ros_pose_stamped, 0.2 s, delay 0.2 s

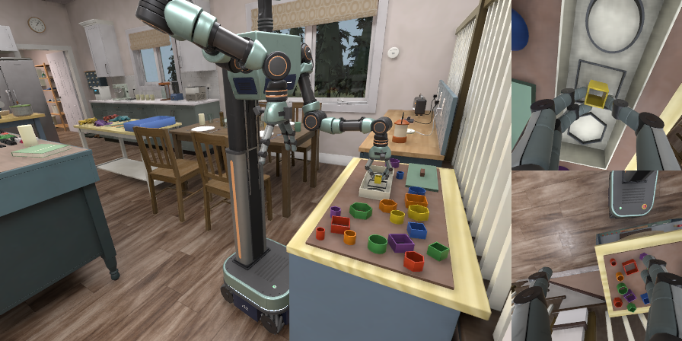R 363 -369 309, 0 0 -100, 0 100 0, 126, tips 0 -75 146, 12 74 147, -12 74 147. L 502 232 54, 4 2 -100, -94 -35 -5, 18, tips 0 19 145, 12 -20 147, -12 -14 146. Base. Camera 781 -955 534, -61 71 -36, 77 64 -5
right_pose: {position: {x: 0.3630, y: -0.3688, z: 0.3088}, orientation: {x: 0.000, y: -1.000, z: -0.001, w: 0.001}}
right_gripper: {position: 0.1261}
right_thumb: {thumb_x: 0.0000, thumb_y: -0.0749, thumb_z: 0.1456}
right_index: {index_x: 0.0115, index_y: 0.0736, index_z: 0.1467}
right_middle: {middle_x: -0.0115, middle_y: 0.0736, middle_z: 0.1467}
left_pose: {position: {x: 0.5015, y: 0.2317, z: 0.0538}, orientation: {x: -0.822, y: 0.570, z: -0.011, w: 0.020}}
left_gripper: {position: 0.0182}
left_thumb: {thumb_x: 0.0000, thumb_y: 0.0185, thumb_z: 0.1445}
left_index: {index_x: 0.0115, index_y: -0.0200, index_z: 0.1466}
left_middle: {middle_x: -0.0115, middle_y: -0.0137, middle_z: 0.1459}
base: {forward: 0.0000, left: 0.0000, turn_left: 0.000}

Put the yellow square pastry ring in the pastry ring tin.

right_pose: {position: {x: 0.3635, y: -0.3692, z: 0.3085}, orientation: {x: 0.000, y: -1.000, z: -0.001, w: 0.001}}
left_pose: {position: {x: 0.5013, y: 0.2305, z: 0.0460}, orientation: {x: -0.824, y: 0.565, z: -0.011, w: 0.023}}
left_gripper: {position: 0.0032}
left_thumb: {thumb_x: 0.0000, thumb_y: 0.0096, thumb_z: 0.1414}
left_index: {index_x: 0.0115, index_y: -0.0071, index_z: 0.1418}
left_middle: {middle_x: -0.0115, middle_y: -0.0130, middle_z: 0.1454}
base: {forward: -0.0001, left: 0.0000, turn_left: 0.000}
